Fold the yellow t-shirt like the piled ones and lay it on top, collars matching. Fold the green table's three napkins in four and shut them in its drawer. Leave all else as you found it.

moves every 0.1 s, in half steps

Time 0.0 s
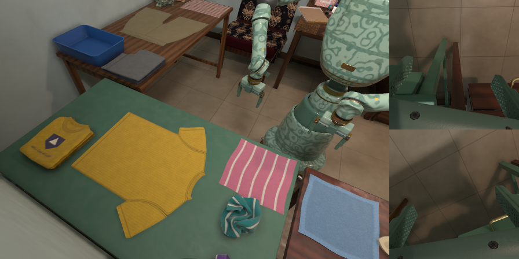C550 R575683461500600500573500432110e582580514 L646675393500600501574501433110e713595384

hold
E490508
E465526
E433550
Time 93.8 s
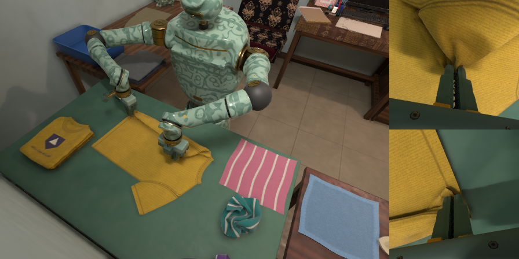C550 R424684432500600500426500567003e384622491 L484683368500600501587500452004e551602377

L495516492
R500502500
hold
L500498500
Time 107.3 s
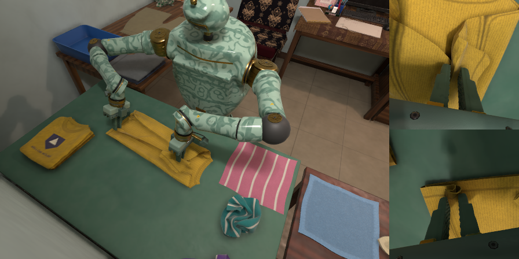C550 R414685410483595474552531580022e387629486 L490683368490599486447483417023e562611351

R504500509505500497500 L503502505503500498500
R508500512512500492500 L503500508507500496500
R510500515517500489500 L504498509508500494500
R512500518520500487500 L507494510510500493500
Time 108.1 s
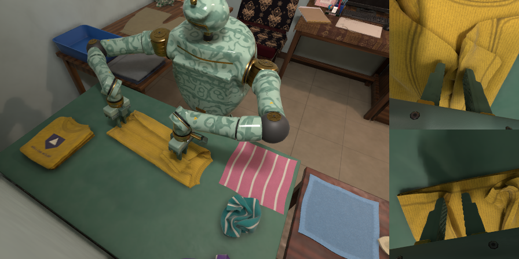C550 R418686417498600498554503584022e387629482 L492681371499600499446498416027e561610352

R512488518508500494500 L504482507505500497500
R507476514503500498504 L503474505
R504454509 L502462503
R504442507 L503458501
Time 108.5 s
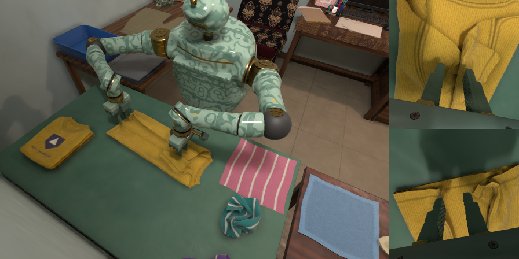C550 R420679419500600500554500584026e386626483 L492675372500600500446500416027e561607352

R502458503 L501472502
R501484502 L501488502
hold
hold
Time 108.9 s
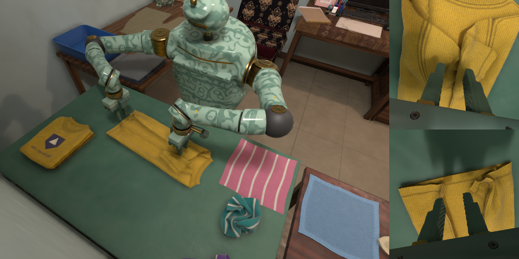C550 R420675419500600500554500584026e386624483 L493672372500600500446500416027e561604352

hold
hold
R514492467500488500500 L511500502500488500503
R528486433500474500503 L523500506500474500500
R535484419500468500500 L529500504500468500500
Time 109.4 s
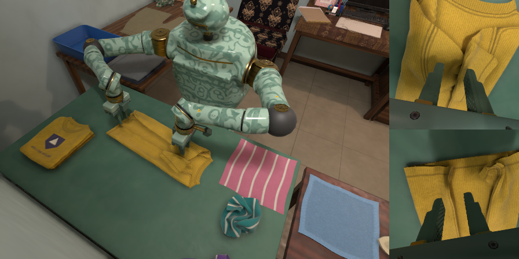C550 R423674410500600500544500590029e387624474 L496672372500600500456500410030e563603352

R537488422500466500503 L529500504500466500500
R538488424498466501500 L528500506500466500500
R540490426498468501500e527482422 L527500504500468500503
R542492429498468501500 L527500504500468500500
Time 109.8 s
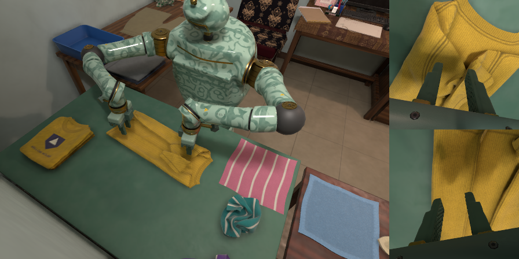C550 R431672394500600501521500598031e392622456 L501672373500600500479500402033e568601353

R544492432499468498503 L525500505500468500500
R547494437499466498500 L523502506502468499500
R551496442498466501500 L522500504500468500500
R556498451498468501500 L522500504500466500500
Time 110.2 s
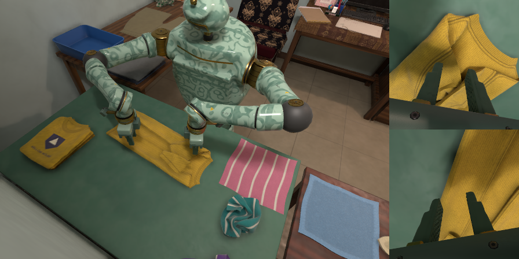C550 R441671381500600501496499600034e400619442 L506673374500600500503500400033e572599353

R562498456498468501500 L521502506500466500503
R563498458499468498500 L518502505500468500500
R564500460499468498503 L518502505500468500500
R566502461498468501500 L518502505500468500500
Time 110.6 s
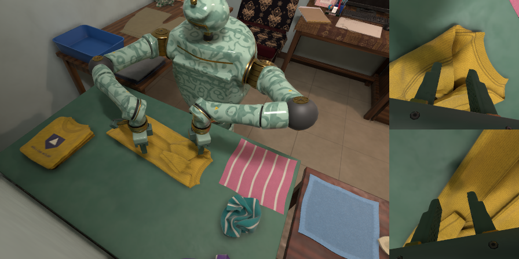C550 R455671372500600501473500596037e410618430 L510673375500600500527500404036e576597354

R566504461498468501500 L519504504500468500500
R567506460499468498500 L518506505500468500500
R568508462499466498500 L517506503500468500503
R570510461498466501500 L515508504500468500500
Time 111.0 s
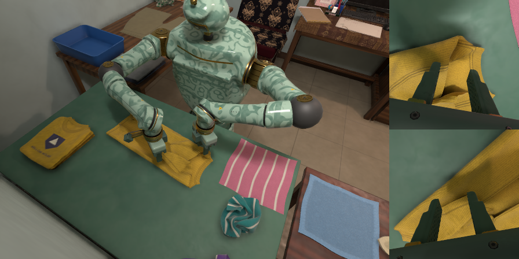C550 R469673363500600500450500587037e422618420 L514675375500600500549500413039e578596354

R570512461498468501503 L515508504501468502500
R570514461499468498500 L515510504500468500500
R571514462499468498500 L514510503500468500500
R573516461498468501500 L512512504500468500500
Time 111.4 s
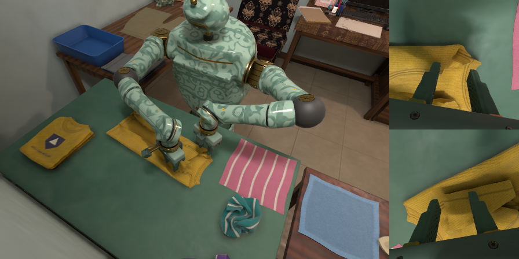C550 R483676355500600500431500573040e438618413 L516677376500600500568500427039e580595355

R574518460498468501500 L514512503500468500503
R574520460500468500500 L512512504500466500500
R568518462499470498503 L509512503500468500500
R545510477497480499500 L507506503500482500500
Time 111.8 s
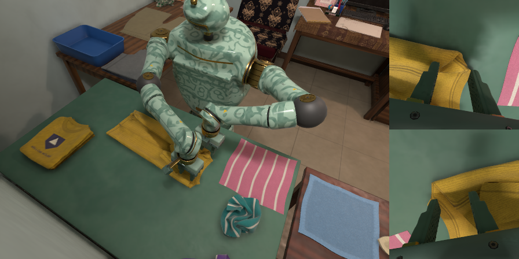C550 R498680346500600501417500556043e460620408 L519680376500600500583500445042e581595355

R516504492 L502502503500494500500
hold
hold
hold
hold
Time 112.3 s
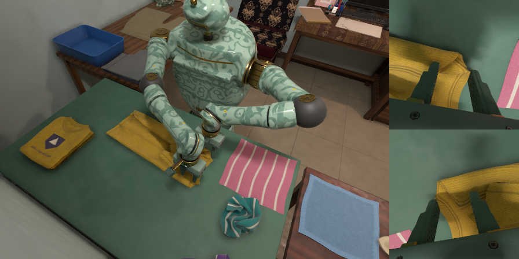C550 R499680346500600500416500554043e463621408 L519680377500600500584500445042e581595355

R498498504 L498498501 B500501500
R493498504 L493498504 B500504500
R488498508 L487498509 B500507500
R485500510 L483500511 B500510499
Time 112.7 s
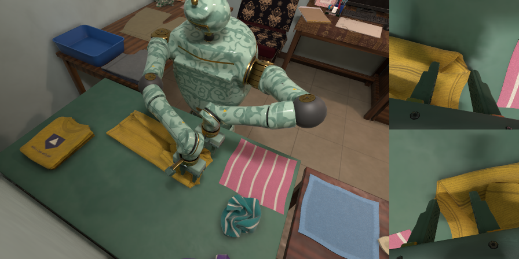C550 R499680346500600500416500554043e461620408 L519680377500600500584500445042e580595354

R479500512 L482500512 B500512499
R479498512 L482500512 B501512500
R483498511 L483498511 B501511500
R488498508 L488498508 B500508500
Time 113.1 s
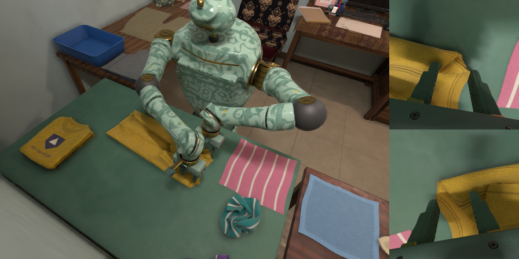C550 R499680346500600500416500555043e459620406 L519680376500600500584500445042e579594351

L493498504
hold
hold
hold
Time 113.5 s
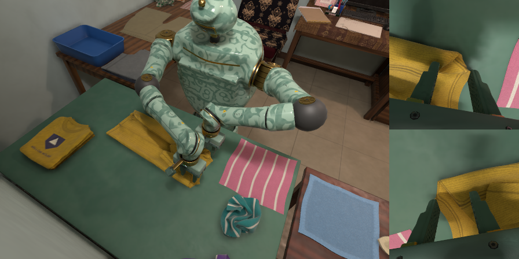C550 R499680346500600500416500555043e459620406 L519680376500600500583500445042e579594351

R501500502
hold
hold
hold
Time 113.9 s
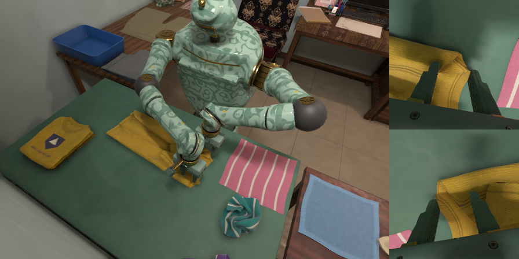C550 R499680346500600500416500555043e459620406 L519680376500600500584500445042e579594351

R501512494503500505500 L497514502503500505500
R502526492507500510500 L494528502506498508500
R503532493 L497532499504498507500
R501528497 L498528501
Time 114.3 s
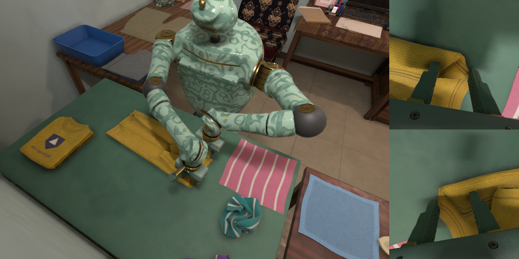C550 R499686345496600503416495555043e466622405 L518686376496600503584505446042e580599349

R498522501 L499526503
R501520502 L499524503
R501512502 L501514502
R501506502500500500490 L501506502500502500493
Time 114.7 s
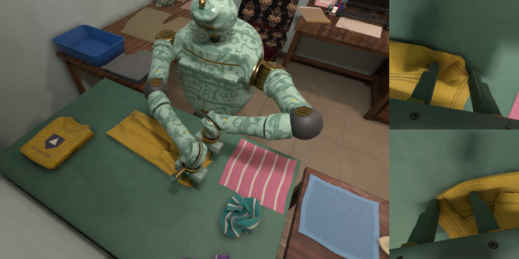C550 R499688345495600502416495555043e466624405 L518689377496600502584505446042e579602349

R498506501500500500490 L499506503
R497506502500500500496 L498506504500500500490
R495506503 L498506504500500500495
R495506503502500499493 L498506504502500499497
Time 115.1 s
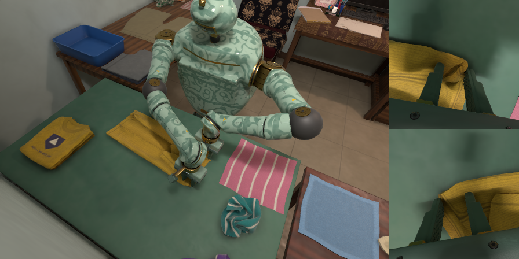C550 R498688345495600503416495555026e465624405 L517689377495600502584506445030e579602349

R493506504 L496506505
R493506504500500500494 L495506503501500497492
R493506504 L495506503
R495506503500500500495 L495506503499500498495
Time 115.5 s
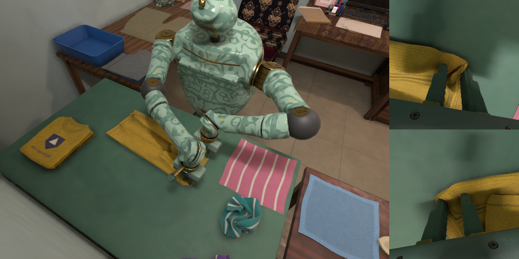C550 R497688346495600503416494555016e464624405 L516689378495600503584505445016e578602349

R493506504 L496508505
R493506504501500497494 L496508505500500500494
R493506504 L496506505
R492506503500500500495 L495506503502500499494
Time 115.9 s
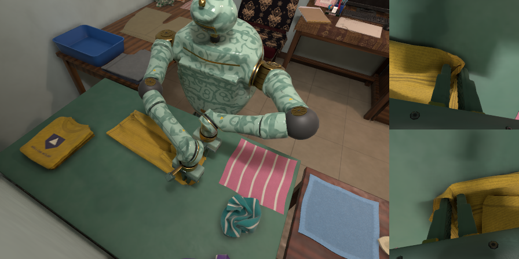C550 R496688347496600503416495555005e461624406 L515688379495600502584506445005e576602349

R491506504501500502495 L493508504502500499494
R492508503500500500500 L493508504
hold
hold
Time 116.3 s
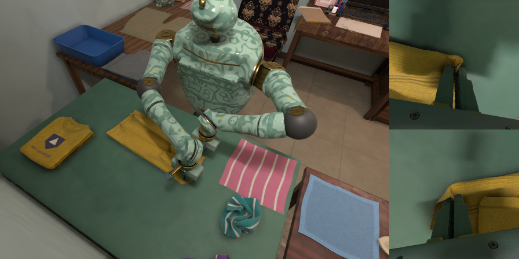C550 R496688347496600502416495554003e460624406 L514689379495600503584506445005e575602349

R497506502 L499508503501500497490
hold
hold
hold
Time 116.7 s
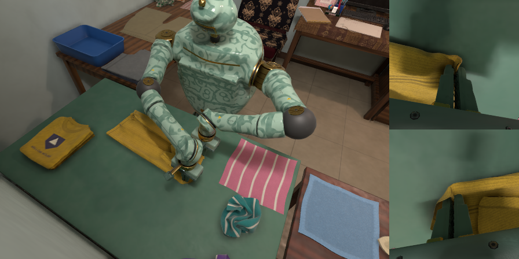C550 R496688347496600502416495554003e459624406 L514689379496600502584505445004e574601349

R492492503 L498492504
R490478507499500498500 L493478507499500498500
R487464509497502495500 L487464509498500497500
R484456513497502495500 L485456510497500495500
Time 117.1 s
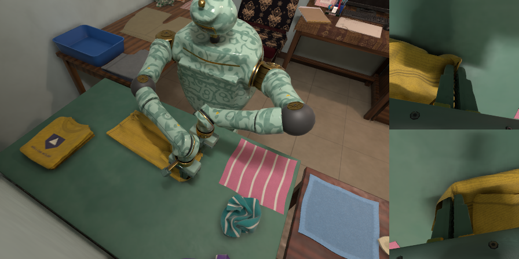C550 R493683349498600501416498555003e455622406 L512683380497600502584503445004e572598350

R481454515498500497500 L482454512497500495500
R478456517499500496500 L478456517497500495500
R470456520 L469456523
R462458526 L462456526
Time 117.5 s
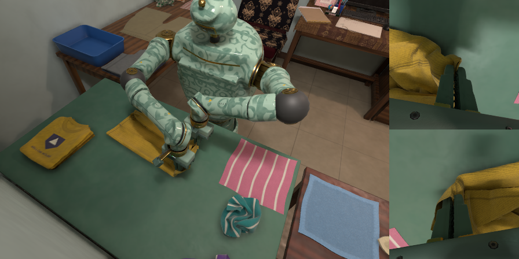C550 R488674352500600500416500555003e446616409 L507674384500600499584500446004e566590353

R455460530500500500500 L457460529
R450466533 L452464532
R448472534 L448470534
R448476534 L448476534
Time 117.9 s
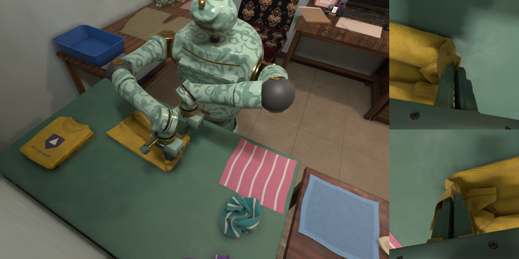C550 R477667359500600500416500555003e434611414 L496667391500600499584499445004e556584358

R450480533 L448480534
R450484533 L450484533
R452486532 L453486534
R452488532 L455488533
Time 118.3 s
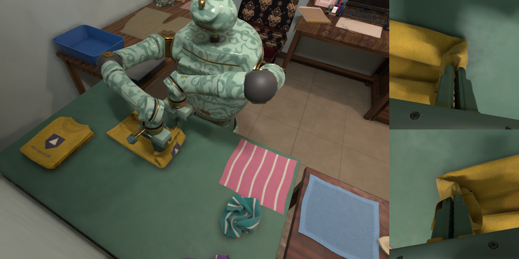C550 R467664366500600500416500555003e423608421 L486664398500600500584499445004e545582363

R455492530 L457490529
R459494525 L460494527
R464496522 L463496524
R470498520 L471498522
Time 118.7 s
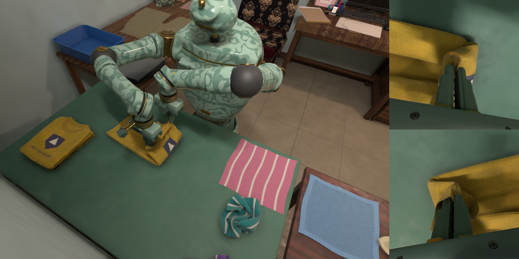C550 R459663371500600500416500555003e416607428 L478663403500600500584499445004e537582369

R483498514 L483498514
R494498506
hold
hold
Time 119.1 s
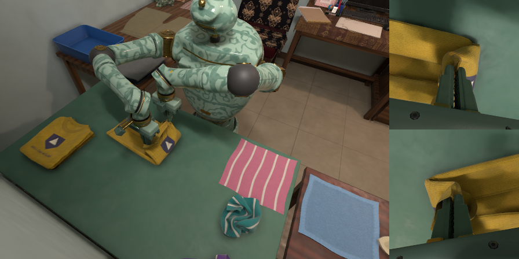C550 R457663373500600500416500555003e414607430 L476662404500600500584500445004e535582370

hold
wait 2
R503498498 L504500499 B500499499
R510498493500498500500 L509500496 B500498498
R516500492 L513498491500498500500 B500496495
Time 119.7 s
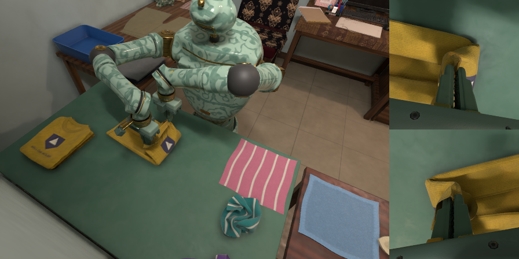C550 R457662372500600500416500555003e415607430 L477663404500600500584500445004e535582370

R523500487500496500500 L518498488500496500500 B500493493
R529500483 L524500486500496500500 B500491491
R534498479498496501500 L530500484500496500500 B500490490
R542498476498494501500 L537498479500494500500 B500489488
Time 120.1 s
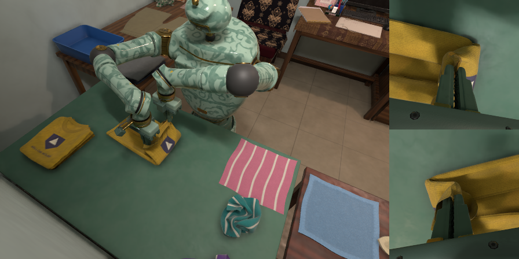C550 R457662372500600500416500555003e415607430 L476663404500600500584500446004e534581368

R548498474500494500500 L540498477502494499500 B499487486
R549500472499494498500 L541500475500494497500 B499486484
R550500470499494498500 L544500472499494498500 B500485483
R556498468500494500500 L548498471500494500500 B500484483
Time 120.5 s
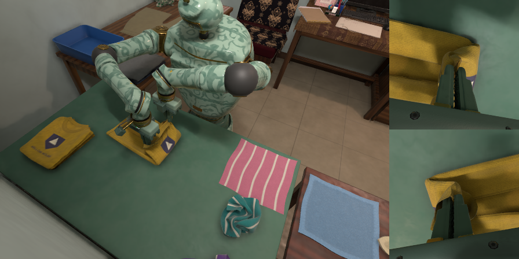C550 R457662372500600500416500555003e416607431 L476662404500600500584500445004e533580367

R557500466500494500500 L548500470500494500500 B500483483
R558498467498492501500 L549500471499492498500 B499483483
R556498467497492500500 L548498471499492498500 B499484482
R554498468499494498500 L549498472500494500500 B500484483
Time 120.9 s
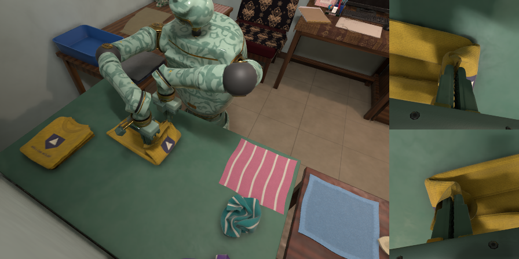C550 R457662372500600500416500555003e419607433 L476662404500600500584500445004e532579367

R555500469500494500500 L547498472500494500500 B500485483
R549500470499494501500 L541500474499494499500 B500485485
R547498474499494501500 L539500478499494499500 B499486485
R542498475499494499500 L536498480500494500500 B500488487
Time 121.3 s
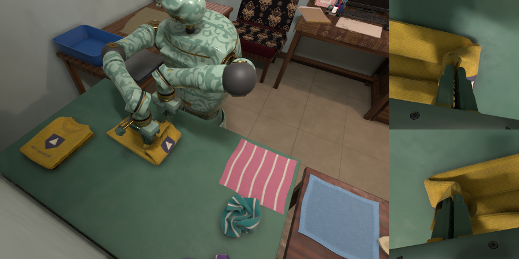C550 R457662373500600500416500555003e424607436 L476663404500600500584500445004e531579367

R537500478499496499500 L532498481e541510486 B500490488
R531500481500496500500 L527500482500496500500 B500491491
R524498485 L521500487 B500492492
R518496490499498501500 L516498493499498499500 B500494494
